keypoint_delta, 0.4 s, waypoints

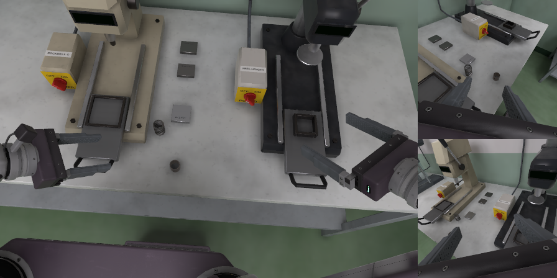R 262 527 236, -46 54 70, 82 -4 57, 110. L -228 659 241, 67 66 35, 39 9 -92, 66. Camera 865, 4 92 39, 100 -4 0

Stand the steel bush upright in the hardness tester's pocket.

R501501500501499500500499500 L656565548425555448441566454
